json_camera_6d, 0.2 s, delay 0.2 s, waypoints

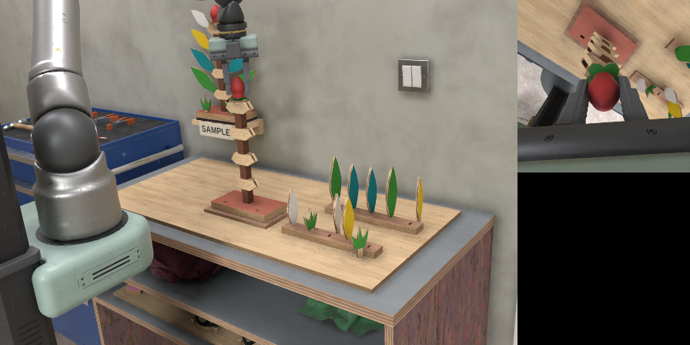R -49 -198 1362, 8 94 34, 100 -8 -2, 33. Base. Camera 593, -8 -94 -33
{"arm": {"position": [-0.049, -0.198, 1.362], "rotation": [-0.013, -0.338, 0.941, 0.997, -0.081, -0.016], "gripper": 0.033}, "base": [0.000, 0.000, 0.000]}

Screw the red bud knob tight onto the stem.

{"arm": {"position": [-0.049, -0.199, 1.362], "rotation": [0.740, -0.283, 0.610, 0.667, 0.197, -0.718], "gripper": 0.029}, "base": [0.000, 0.000, 0.000]}
